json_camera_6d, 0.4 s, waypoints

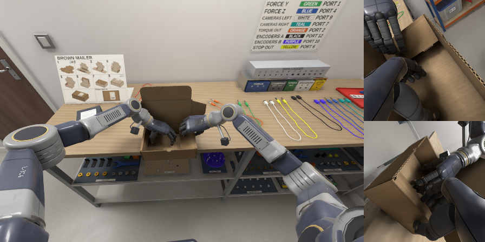R 41 63 696, -16 40 90, -99 -2 -17, 40, tips 16 21 124, 21 76 125, 4 75 125, -12 72 122, -28 74 110. L -93 110 713, 2 78 63, -100 5 -4, 73, tips 14 -2 124, 21 -89 125, 4 -90 124, -13 -90 122, -28 -92 108. Base. Head -5 44. Camera 1471, 0 -72 -69
{"right": {"position": [0.041, 0.063, 0.696], "rotation": [0.050, 0.916, -0.399, -0.985, -0.020, -0.169], "gripper": 0.040, "thumb": [0.016, 0.021, 0.124], "index": [0.021, 0.076, 0.125], "middle": [0.004, 0.075, 0.125], "ring": [-0.012, 0.072, 0.122], "little": [-0.028, 0.074, 0.110]}, "left": {"position": [-0.093, 0.110, 0.713], "rotation": [0.062, 0.624, -0.779, -0.998, 0.054, -0.037], "gripper": 0.073, "thumb": [0.014, -0.002, 0.124], "index": [0.021, -0.089, 0.125], "middle": [0.004, -0.090, 0.124], "ring": [-0.013, -0.090, 0.122], "little": [-0.028, -0.092, 0.108]}, "base": [0.000, 0.000, 0.000], "head": [-0.089, 0.768]}

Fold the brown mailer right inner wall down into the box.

{"right": {"position": [0.042, 0.069, 0.708], "rotation": [0.053, 0.951, -0.305, -0.996, 0.027, -0.090], "gripper": 0.021, "thumb": [0.016, 0.027, 0.124], "index": [0.021, 0.072, 0.125], "middle": [0.004, 0.072, 0.125], "ring": [-0.012, 0.070, 0.122], "little": [-0.028, 0.072, 0.110]}, "left": {"position": [-0.095, 0.120, 0.719], "rotation": [0.059, 0.613, -0.788, -0.998, 0.045, -0.040], "gripper": 0.070, "thumb": [0.015, -0.005, 0.125], "index": [0.021, -0.090, 0.125], "middle": [0.004, -0.090, 0.125], "ring": [-0.013, -0.091, 0.122], "little": [-0.027, -0.092, 0.109]}, "base": [0.000, 0.000, 0.000], "head": [-0.089, 0.768]}
